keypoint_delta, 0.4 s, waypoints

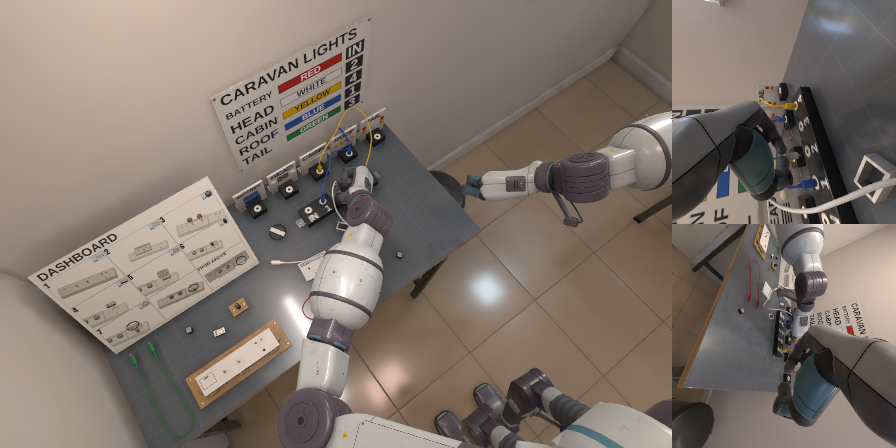R 369 923 515, -7 82 57, -99 0 -13, 8, tips 24 38 133, 26 79 135, 9 55 93. L 3 1038 578, -67 64 39, -50 0 -87, 0, tips 24 -43 134, 27 -67 137, 9 -56 79. Base. Camera 1911, 0 92 40, 100 0 0

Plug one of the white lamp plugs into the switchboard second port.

R500500500496500499505500500t500500500i500501500m500500500 L501504504499502496503502504t501489496i502510495m500500501 B500500500
